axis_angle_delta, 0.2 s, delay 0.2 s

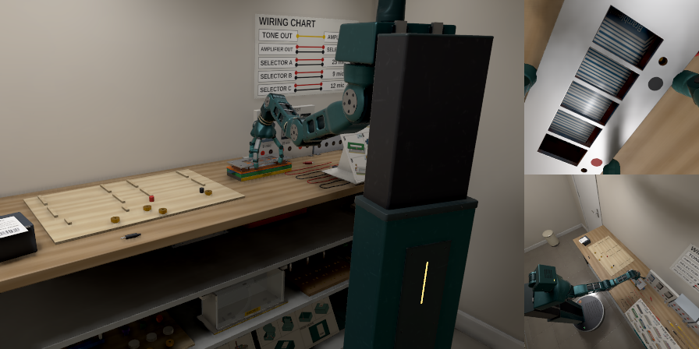R 721 17 63, 0 -1 -100, -96 -28 0, 125, tips 0 -79 153, 58 33 154, -58 33 153. Base. Camera -798 619 503, 89 -35 -29, -36 -93 2

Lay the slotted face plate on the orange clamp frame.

position: 0.0 0.0 -0.2; rotation: 0.13 -0.98 0.15 0.1; gripper: 11.0; thumb: 0.1 1.3 0.3; index: -0.3 -0.7 0.1; middle: 0.2 -0.8 0.1
base: 0.0 0.0 0.0
